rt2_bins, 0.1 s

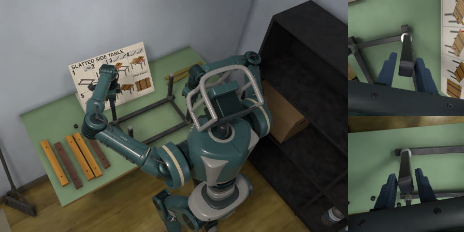R 342 -120 212, 0 0 -100, -14 99 0, 32. L 543 214 210, -1 1 -100, 89 -45 -1, 32. Base. Camera -361 558 1416, 45 -37 -81, -55 -83 7

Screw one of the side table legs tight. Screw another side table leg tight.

0 128 128 128 128 128 128 182 128 128 128 128 128 128 182 128 128 128
